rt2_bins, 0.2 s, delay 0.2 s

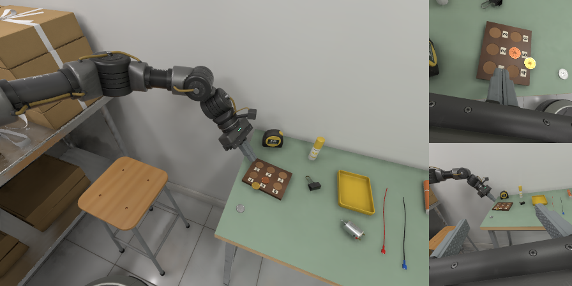R 571 -245 1040, 39 92 -7, 92 -39 2, 110. L 717 299 854, 43 -52 -74, -77 -64 0, 0. Camera 495 -86 1374, 17 67 -72, 96 -27 -2

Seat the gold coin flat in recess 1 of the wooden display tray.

0 128 128 128 128 128 128 0 126 119 128 128 128 129 176
